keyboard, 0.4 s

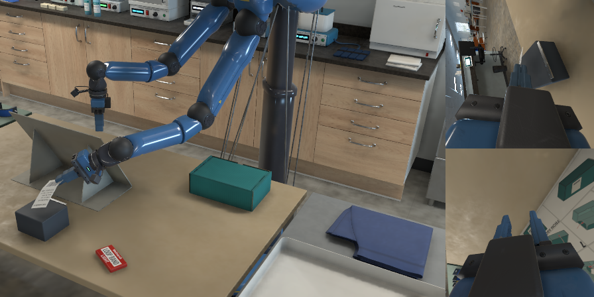R -453 842 1839, -2 100 -2, 15 -1 -99, 38. L -492 849 1433, -88 47 -9, 47 88 5, 0. Base. Camera 1007, 1 45 89, 100 -3 0

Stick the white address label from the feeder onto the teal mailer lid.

L> d60 r5 s4 x1
